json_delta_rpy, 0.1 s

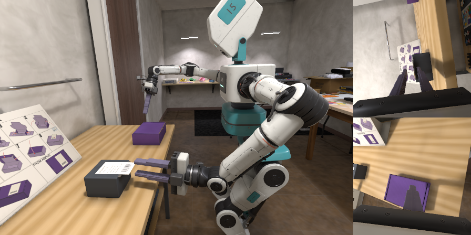R 589 -71 943, 20 37 -91, 5 -93 -37, 0. L 487 455 879, 98 -18 4, 4 -1 -100, 34. Base. Camera 302 1004 1206, 9 -96 -27, -100 -8 -4

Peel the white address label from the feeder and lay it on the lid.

{"left": {"position": {"x": 6.2, "y": 0.7, "z": -1.0}, "grip": 0.19}}
